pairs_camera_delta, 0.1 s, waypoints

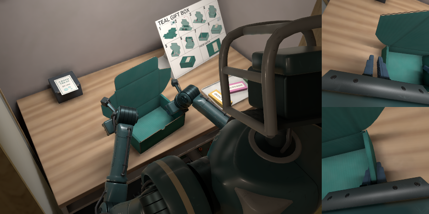R 43 16 1328, -33 30 89, 77 -46 44, 9. L -174 75 1133, -31 22 92, 82 -42 38, 11. Base. Camera 1000, 0 -69 -73

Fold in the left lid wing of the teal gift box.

R: position x=+2 y=+10 z=+9 rotation rx=+1.1 ry=-0.6 rz=+0.5 grip=-1 | L: position x=-71 y=-29 z=+2 rotation rx=+12.7 ry=-0.4 rz=+11.0 grip=-11 | base forward=+1 left=-1 turn_left=+0.0
